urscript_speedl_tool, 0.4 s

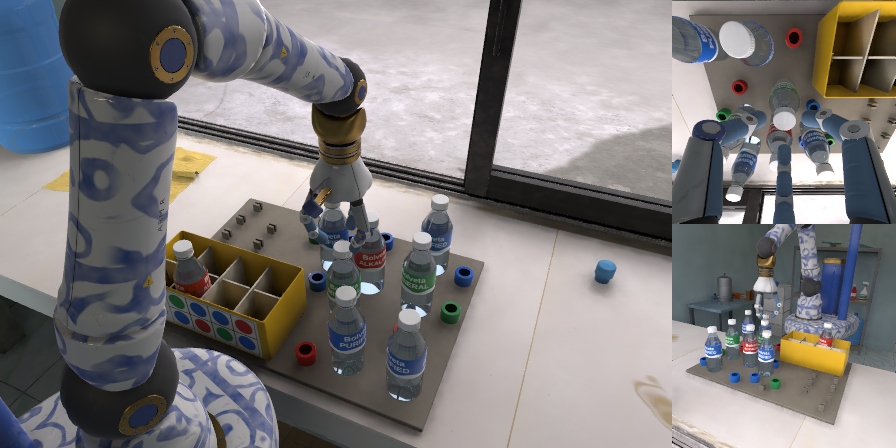R -6 542 641, 0 100 1, -56 0 83, 47, tips 0 -31 146, 27 16 146, -27 16 147. Base. Camera 748, -2 63 78, 100 3 0

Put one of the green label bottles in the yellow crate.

speedl(in_tool([0.002, 0.000, 0.072, 0.00, 0.00, 0.00]), a=5)
rq_move(195)
set_thumb([0.000, 0.013, 0.000])
set_index([-0.012, -0.006, 0.000])
set_middle([0.008, -0.006, 0.001])
set_base([0.000, 0.000, 0.000])
